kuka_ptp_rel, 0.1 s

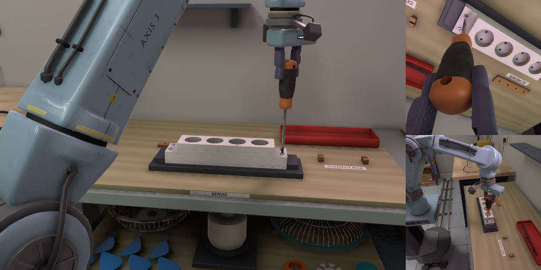R joints 37 32 16 73 -36 91 -92, 558 -267 235, 0 -1 -100, -69 73 0, 31. Torso joints 430. Base. Camera -241 -236 367, 94 15 -32, 16 -99 -1

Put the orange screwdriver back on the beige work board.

PTP_REL {A1 0.00, A2 -0.27, A3 0.06, A4 -0.63, A5 -0.39, A6 1.11, A7 -1.24}
GRIP(0.0)
